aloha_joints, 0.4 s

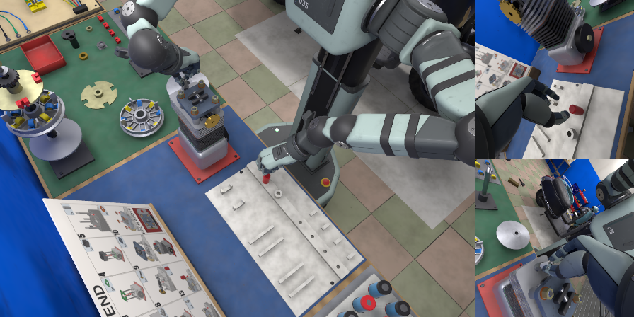R joints 119 -10 16 57 -51 -104 -129, 474 -63 254, -1 0 -100, -93 -37 1, 1, tips 13 29 106, 13 49 106, 5 37 62, -8 33 55. L joints 111 61 37 135 21 34 -71, 388 191 90, 0 0 -100, -87 49 0, 16, tips 13 -20 104, 13 -59 106, 5 -37 63, -8 -34 55. Torso joints 825. Base. Camera 723 452 880, -31 -37 -88, -80 59 4
[1.936, 1.071, 0.643, 2.356, 0.369, 0.587, -1.235, 0.19, 0.013, -0.020, 0.104, 0.013, -0.059, 0.106, 0.005, -0.037, 0.063, -0.008, -0.034, 0.055, 2.069, -0.172, 0.271, 1.002, -0.887, -1.807, -2.253, 0.02, 0.013, 0.029, 0.106, 0.013, 0.049, 0.106, 0.005, 0.037, 0.062, -0.008, 0.033, 0.055, 0.825, 0.000, 0.000, 0.000]

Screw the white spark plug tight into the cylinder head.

[1.937, 1.073, 0.642, 2.359, 0.369, 0.589, -1.236, 0.19, 0.014, -0.019, 0.104, 0.013, -0.059, 0.106, 0.005, -0.036, 0.063, -0.008, -0.034, 0.055, 2.125, 0.026, 0.366, 1.185, -0.617, -1.516, -1.927, 0.00, 0.013, 0.036, 0.104, 0.014, 0.045, 0.105, 0.005, 0.037, 0.062, -0.008, 0.034, 0.055, 0.825, 0.000, 0.000, 0.000]
